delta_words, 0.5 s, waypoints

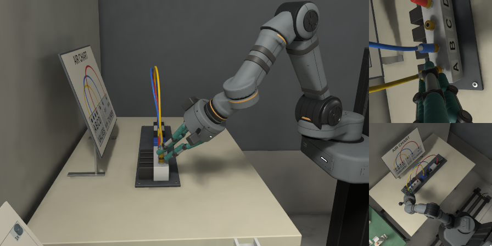R -46 350 895, -63 69 36, 73 36 59, 17. Camera 442, 1 28 96, 100 -3 0

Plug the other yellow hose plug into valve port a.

R down 9 tipright 1 close 17
